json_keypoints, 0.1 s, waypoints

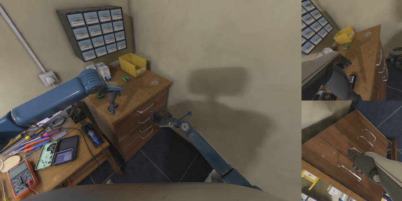R 759 -49 73, 61 69 38, 25 29 -92, 0, tips 91 136 113, 33 114 149, 7 120 158, -19 111 150, -45 97 129. L 668 212 222, 0 0 -100, -100 0 0, 136, tips 21 15 175, 30 -148 177, 6 -149 178, -18 -150 173, -40 -147 146. Camera 139 0 749, 72 -1 -69, -2 -100 0
{"right": {"points": [685.8, -132.5, 26.9, 756.8, -52.3, 81.9, 761.8, -46.5, 63.4], "thumb": [91.1, 135.7, 113.0], "index": [32.7, 114.0, 149.2], "middle": [6.9, 119.6, 157.7], "ring": [-18.9, 111.4, 150.1], "little": [-45.1, 97.0, 129.2]}, "left": {"points": [668.5, 211.9, 341.7, 590.1, 211.8, 221.9, 746.4, 212.0, 221.6], "thumb": [21.3, 15.4, 175.3], "index": [29.9, -148.5, 177.0], "middle": [5.7, -149.0, 177.9], "ring": [-17.8, -149.8, 172.7], "little": [-39.9, -147.0, 145.9]}}

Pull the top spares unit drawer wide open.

{"right": {"points": [726.5, -92.8, 16.9, 797.4, -12.6, 71.9, 802.4, -6.8, 53.4], "thumb": [91.6, 136.2, 113.4], "index": [32.7, 113.8, 149.4], "middle": [6.9, 119.5, 157.7], "ring": [-18.9, 111.3, 150.0], "little": [-45.2, 96.9, 129.1]}, "left": {"points": [668.3, 211.9, 341.9, 589.9, 211.9, 222.0, 746.2, 212.0, 221.8]}}
